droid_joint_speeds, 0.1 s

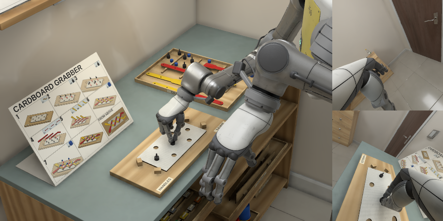R joints 8 32 -45 111 16 -54 20, 507 -135 50, 3 3 -100, 83 56 4, 0, tips 16 36 135, 19 54 135, 7 49 67, -11 46 60. L joints 120 137 -102 137 -108 92 -111, 325 507 479, 0 -1 -100, -64 -76 1, 104, tips 9 10 133, 25 -112 135, 6 -113 135, -11 -113 131. Torso joints 912. Base. Camera 345 1254 1159, 10 -81 -58, -99 -10 -4

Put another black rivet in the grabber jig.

[0.00, 0.00, 0.00, 0.00, 0.00, 0.00, 0.00, 1.00, 0.000, 0.000, 0.000, 0.000, 0.000, 0.000, 0.000, 0.000, 0.000, 0.000, 0.000, 0.000, 0.00, 0.00, 0.00, 0.00, 0.00, 0.00, 0.00, 0.00, 0.000, 0.000, 0.000, 0.000, 0.000, 0.000, 0.000, 0.000, 0.000, 0.000, 0.000, 0.000, 0.000, 0.000, 0.000, 0.00]
